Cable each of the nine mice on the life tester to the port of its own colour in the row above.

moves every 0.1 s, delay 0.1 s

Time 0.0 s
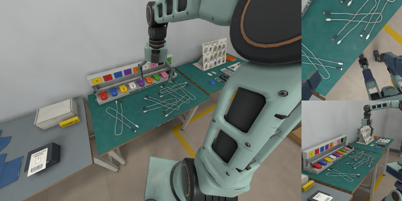C549 R507587363500600500599500485138e536503281

hold
R500497500
R500490500e500491500
R500482500e500482500
R500477500e500478500
R500476500e500478499
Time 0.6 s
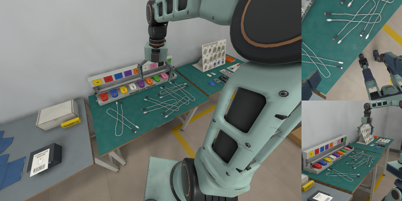C549 R507586363500600500599500485138e536503281

R500477500e500479500
R500479500e500479500
R500485500e500480501
Re500487501
hold
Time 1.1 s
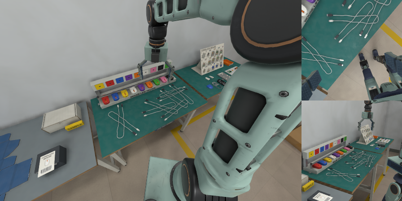C549 R507588363500600500599500485138e536503281

R500500500
hold
hold
hold
B503500507
B510500518
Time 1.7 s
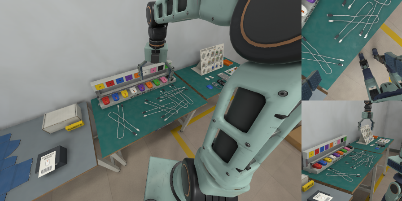C549 R507587363500600500599500485138e536503282

B517500531
B523501543
B528502553
B533502562
B537502569
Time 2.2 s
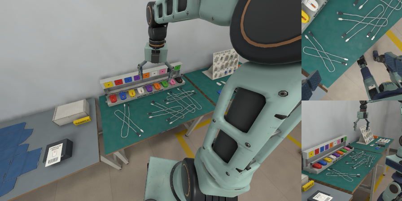C549 R507587363500600501599500485138e536503283

B539502574
B540503576
B540503575
B538502572
B535502568
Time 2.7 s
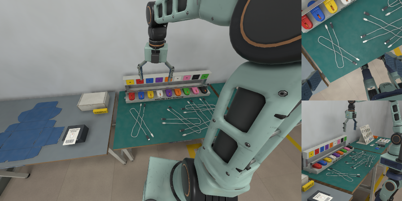C549 R507587363501600500599500485138e536503283

B532502561
B528502553
B522501542
B516500531
B510500518
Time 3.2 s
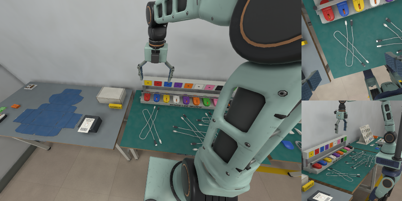C549 R507587363501600500599499485138e536503282

hold
hold
hold
hold
hold
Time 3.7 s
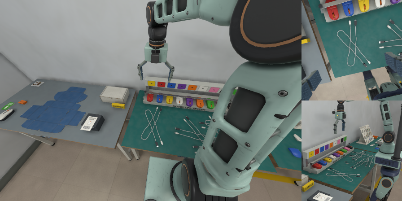C549 R507587363500600500599500485138e536503281

R505503500500500500460
R513506500501500500460
R525512500502499500460
R535518500503498500460
R545523500503498500460
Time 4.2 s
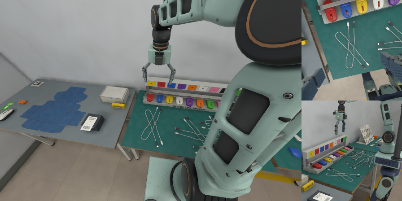C549 R515591363500600502599500486111e538502278

R551526500503499500460
R554528500503499499460
R554527500504498499460
R553526500504498499467
R554527500504498499500
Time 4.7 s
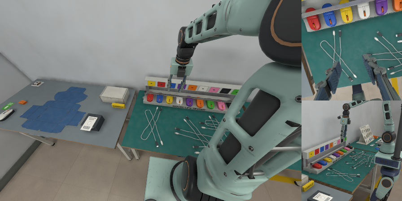C549 R546607363500600509599501490031e543502276

R554528501504498499500
R554528500504498499500
R553527500504498499500
R552527500504499499500
R553527500504499499500
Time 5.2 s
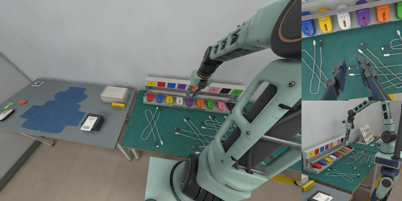C549 R572621363501599515600500494027e552505282

R554527500504498500500
R554526500504498500500
R554527500504498499500
R553527500504498499500
R553527500504498499500
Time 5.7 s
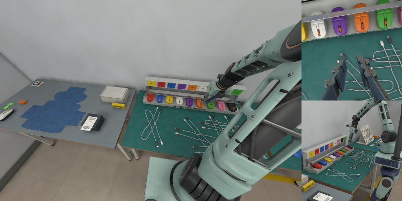C549 R605637363500597523600501498027e570513289

R554528500504499499500
R554528500504499499500
R553527500504498499500e544529498
R554527500504498500500e544532496
R554527500504498500500e541535496
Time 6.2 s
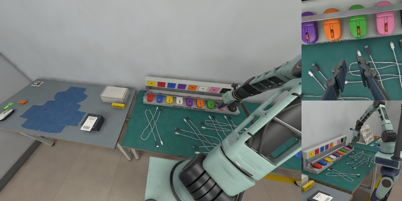C549 R631651362499596528600500501027e593528290

R554527501504499499500
R554527501505499499500
R553527500505498499500
R549527500504498499500
R541526501503499500500
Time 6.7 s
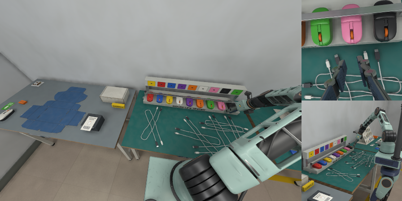C549 R660666362498594535600501505027e612551288

R532527501502499500500
R523526500502499499500
R514520500
R508514501
R503508501500499499500
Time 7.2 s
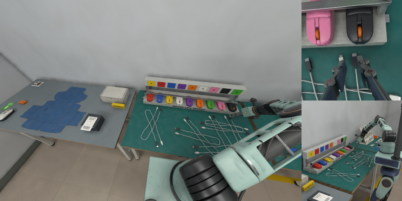C549 R674679362497593538600501507027e618569289

hold
hold
hold
R500501500499503500500
R500503500497506500500
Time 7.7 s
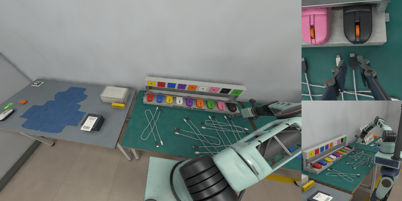C549 R674681362498593537600500506027e618569289

R499505500495509500500
R498507500495510500500
R498510499496508500500
R499512499
R500511500499501500500
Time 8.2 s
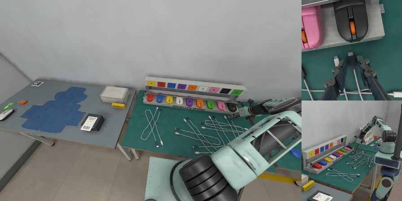C549 R674684362502595531600500493027e616569295

R500509500
hold
hold
R500503500500500501473
hold
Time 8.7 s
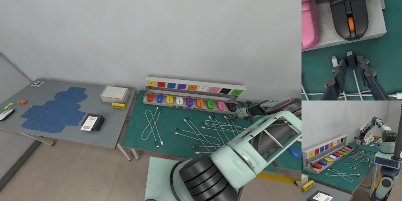C549 R674687362503595530600500492027e616570295

hold
hold
hold
hold
hold
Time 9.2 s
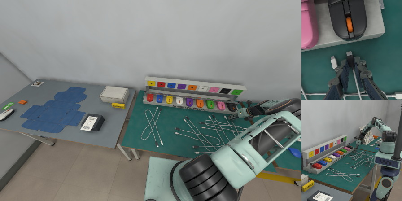C549 R674687362503595530600500492015e616571295

hold
R497496500
R497488500
R499473500
R497461499501500500500
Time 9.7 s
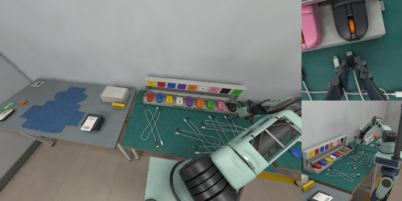C549 R673681362502595530600500492015e615566294

R491452498502501500500
R484447498503502500500
R480445503504503500500
R478448512504503500500
R477459529502503500500
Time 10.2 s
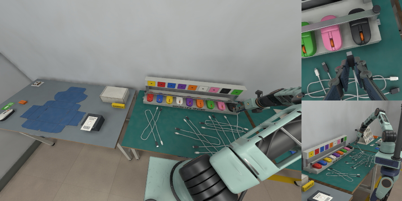C549 R665653364505593537599499487015e606542288

R478473543501503501500
R484487546
R491495542500501500500
R498500537
R501502533
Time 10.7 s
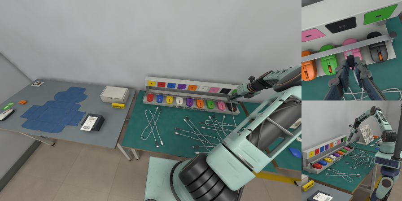C549 R658645386506593536599500484015e600544301

R502503525501501500500
R502502517
R502501509
hold
hold
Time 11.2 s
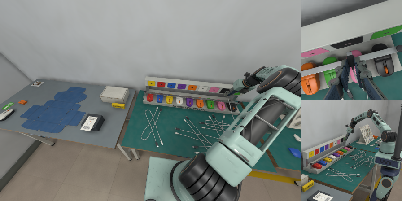C549 R659647394506593537599500484015e600551307

hold
hold
hold
R501500503
R502501507
R503502508
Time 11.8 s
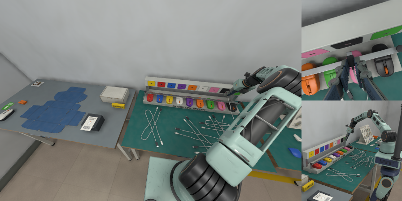C549 R659647395506593537599500484015e600552308

R502501507
R502500507
R501500507
R501501507
R502500508501500499500
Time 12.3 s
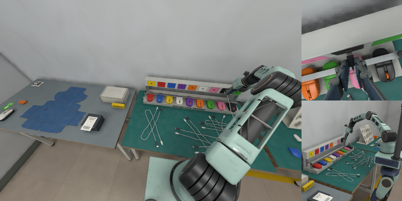C549 R660647399506593537599500484015e600557310

R502500509
R502500511502500500500
R502500513
R502500514503500499500
hold
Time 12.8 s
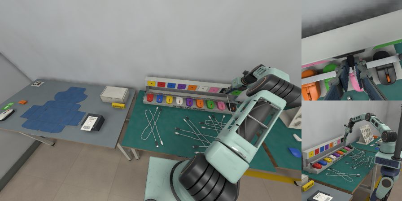C549 R661647402505593537599501484015e601560313

hold
R501500508502501499500
R501500504
R500500501501500499500
R499500498500500500500
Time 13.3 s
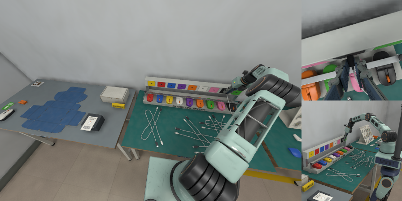C549 R661647401506593537599500484015e600559312

R499500498
hold
hold
R499500498500500500511
hold
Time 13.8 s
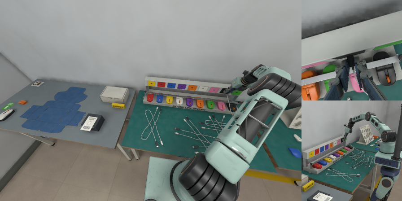C549 R660647401507592537599500484015e600558311

hold
hold
hold
hold
hold
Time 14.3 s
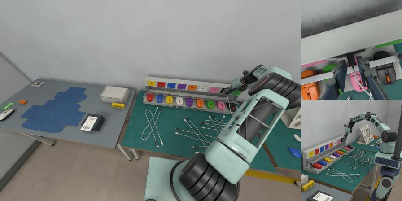C549 R660647400506593537599500484026e600557311

hold
R500497499
R500492498
R499485492500501500497
R498480484500502500500
R497483473500503500500
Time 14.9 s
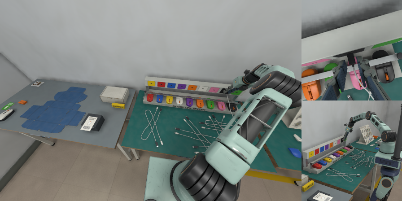C549 R660643398507593537598500483023e599551308

R495493460499505501500
R494502452499508501500
R495506449499509500500
R496514454498511501500
R499527461496515502500
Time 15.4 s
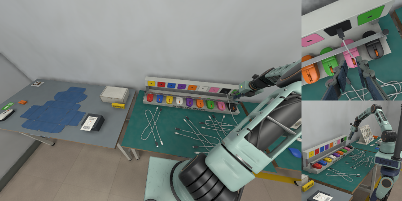C549 R658641375512593536595500470023e595533295

R502541474495519503500
R505549492494520503500
R507552502493519503500
R507548506495516503500
R505541504497513502500
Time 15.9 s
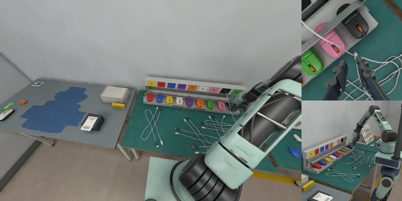C549 R660664366516596522580500440023e596545307

R504535503498510501500
R502528502499507501500
R501520501499505500500
R500511500
hold
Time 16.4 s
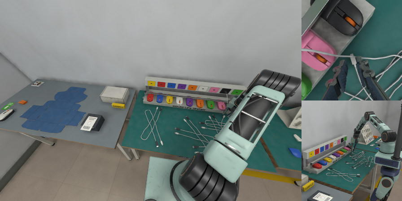C549 R661680368517597517570500428023e596556314

hold
hold
R500500500
R500501500
R501504499500498500500
R501507498500495500500
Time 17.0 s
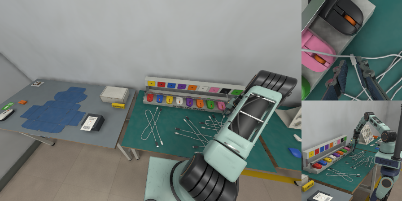C549 R662681368517597517571500429023e597557314

R501511498500495500500
R500514498500496500500
R500513499
R501511499
hold
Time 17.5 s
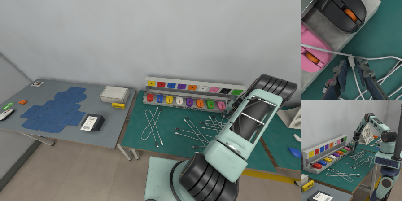C549 R662686367517597518575500433023e600560313

R500505499500500501490
R500505499500500501490
R499505500500500501478
hold
hold
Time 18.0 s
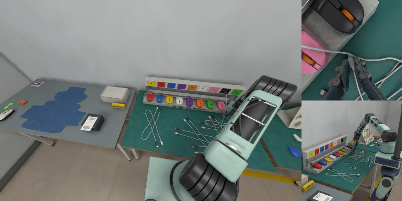C549 R663687367516597518575500433012e600561313

hold
hold
hold
R497499501
R497493501
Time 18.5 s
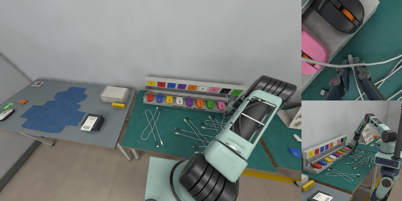C549 R662687367516597518575500433011e600560313

R501481500500499500500
R503472498500497500500
R510472494500489500500
R518477489500480500500
R524484486501474500500
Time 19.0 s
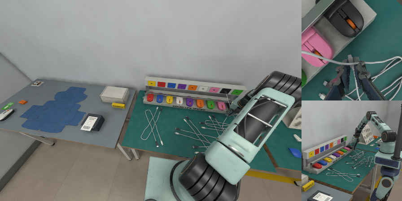C549 R666675364513597520585500447011e603554306

R525490487501473500500
R522499493500476500500
R517506500500481500500
R510509506500489500500
R504508506500495499500
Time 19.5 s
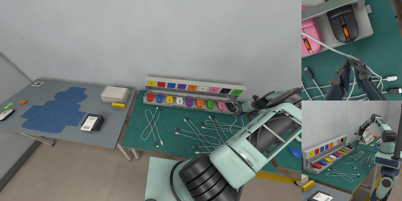C549 R676674362504597523598501482011e612564298

R500505505
hold
hold
hold
R503500503
R505500506
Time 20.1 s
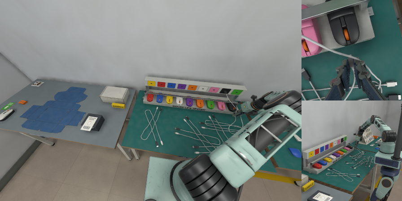C549 R676676363504597524599500484011e613566299

R505500507
R505499507
R503500507
R502500507501500500500
R501500507
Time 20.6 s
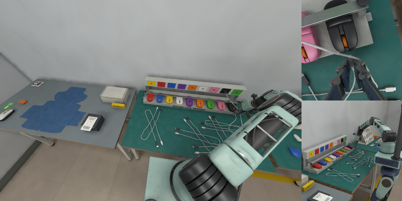C549 R679675367504597524599500484011e613571301

R501499508501500500500
R501500509
R502500511502500499500
R502500513503500499500
R503500515
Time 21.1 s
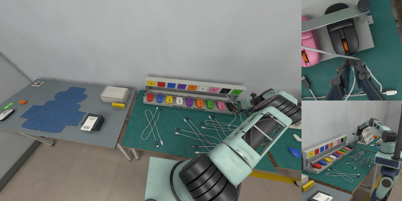C549 R679675369503597524599500484011e613575303

hold
hold
R502500511
R502500508503501499500
R501500504502501499500
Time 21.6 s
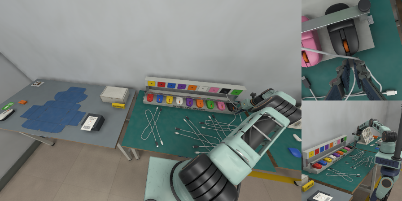C549 R679675369503597523599500484011e613574303

R500500501501500499500
R500500501
hold
hold
R501500504
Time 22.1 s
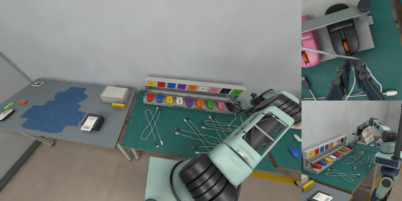C549 R679675368504597524599500484011e612573302

R501500507501500500500
R502500510502500500500
R502500513503500499500
R503500516
R503500518504501499500
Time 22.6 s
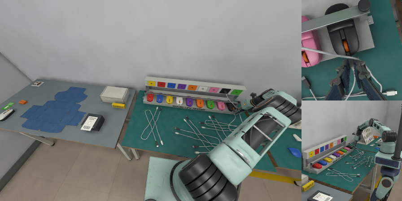C549 R679675370503597523599501484011e613575304

hold
hold
R502499511
R502499509503500498500
R501499505502500499500
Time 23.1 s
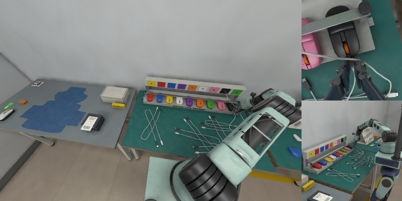C549 R679675370504597524599500484011e613575303

R501499502501500499500
R500499499
R500500497500500500500
hold
hold
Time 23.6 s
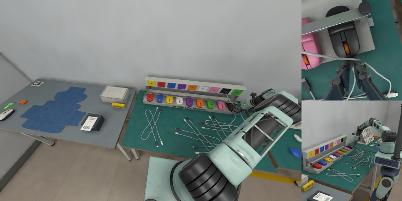C549 R679676369504597524599500484011e612573302

R499500497500500500511
hold
hold
hold
R501499500
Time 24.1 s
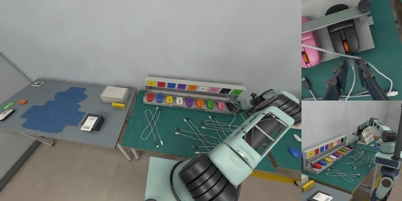C549 R679676369504597524599500484022e613573302

R500493499
R499487496
R495479491500497500500
R490477486500492500500
R481482477500483500500
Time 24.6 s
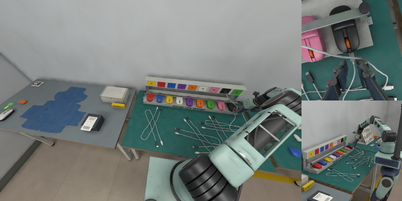C549 R677667365503597525599500489022e612563298

R471491470499475500500
R463496469499471500500
R459498472499470500500
R453502478499468500500
R447505484498467500500
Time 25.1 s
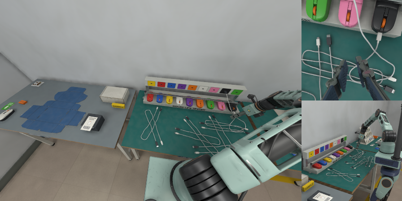C549 R653666349490597521588499547022e610546286

R444507489498467500500
R443507492498468500500
R444508493498469499500
R443509493498469499500
R447510493498470499500
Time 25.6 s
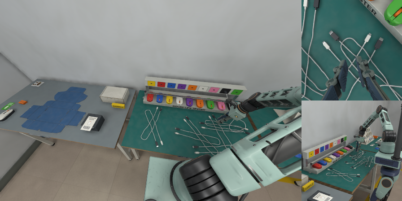C549 R625670345484598511551499586022e605538285

R455512493499473499500
R465517495499476499500
R479520497500481499500
R490519498500486500500
R497514498500492501500
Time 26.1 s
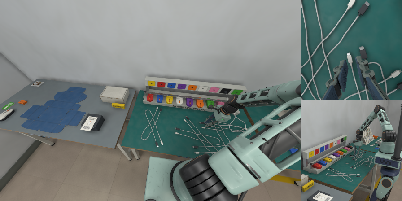C549 R609678343483599503513500599022e604540290

R500508500
R500503500500499500500
R500500500
hold
hold
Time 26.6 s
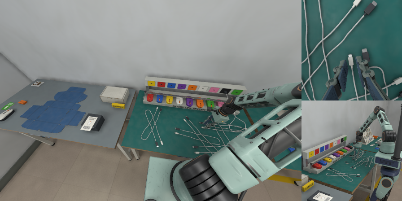C549 R609680343483598502510500600022e605542291

hold
R502503499500504500500
R503507497500508500500
R503512497500508500500
R502514498500506500500
R502514500
